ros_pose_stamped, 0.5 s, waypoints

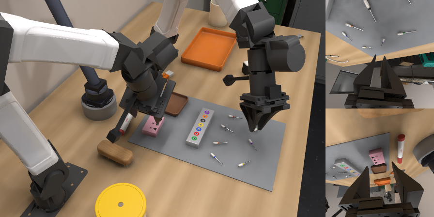R 174 -38 68, -5 48 -87, -100 -3 4, 62. L 438 45 68, 32 -41 -85, 75 66 -3, 20. Camera 443 -536 625, -30 67 -68, 91 41 0
right_pose: {position: {x: 0.1743, y: -0.0384, z: 0.0680}, orientation: {x: -0.691, y: 0.678, z: 0.192, w: 0.161}}
right_gripper: {position: 0.0620}
left_pose: {position: {x: 0.4377, y: 0.0448, z: 0.0677}, orientation: {x: 0.395, y: 0.877, z: -0.128, w: 0.242}}
left_gripper: {position: 0.0200}

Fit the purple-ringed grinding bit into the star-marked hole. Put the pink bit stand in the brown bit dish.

right_pose: {position: {x: 0.1818, y: -0.0334, z: 0.0297}, orientation: {x: -0.704, y: 0.668, z: 0.176, w: 0.164}}
left_pose: {position: {x: 0.4372, y: 0.0520, z: 0.0324}, orientation: {x: 0.396, y: 0.879, z: -0.111, w: 0.241}}
